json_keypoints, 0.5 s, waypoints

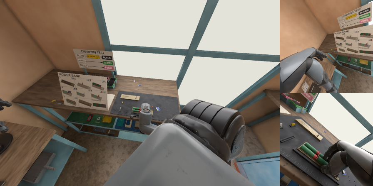R 367 -359 889, 10 -16 -98, 62 -76 19, 20, tips 16 27 124, 25 63 124, 6 64 124, -13 42 57. L 538 176 1288, 0 0 -100, -100 0 0, 96, tips 17 13 122, 29 -106 123, 6 -107 125, -18 -107 121. Base. Head -44 49. Camera 106 -54 1579, 47 -46 -75, -70 -72 0
{"right": {"points": [354.3, -339.8, 1007.1, 354.4, -343.4, 885.5, 379.1, -373.6, 892.9], "thumb": [16.3, 27.5, 123.6], "index": [25.0, 62.7, 123.6], "middle": [5.6, 64.5, 124.0], "ring": [-13.5, 42.4, 57.3]}, "left": {"points": [537.7, 176.3, 1408.4, 479.6, 176.2, 1288.4, 595.6, 176.2, 1288.4], "thumb": [16.9, 12.7, 122.0], "index": [29.1, -106.0, 123.5], "middle": [5.6, -106.9, 124.6], "ring": [-18.0, -107.0, 121.0]}, "base": [0.0, 0.0, 0.000], "head": [-0.774, 0.854]}

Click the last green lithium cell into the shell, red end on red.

{"right": {"points": [359.7, -348.4, 1015.0, 352.2, -340.7, 893.1, 381.5, -378.1, 898.4], "thumb": [16.3, 25.8, 123.5], "index": [26.1, 71.9, 125.7], "middle": [5.6, 69.4, 124.7], "ring": [-13.2, 40.4, 66.4]}, "left": {"points": [538.0, 175.8, 1408.3, 479.9, 175.8, 1288.4, 595.9, 175.8, 1288.3]}, "base": [0.1, 0.0, 0.000]}
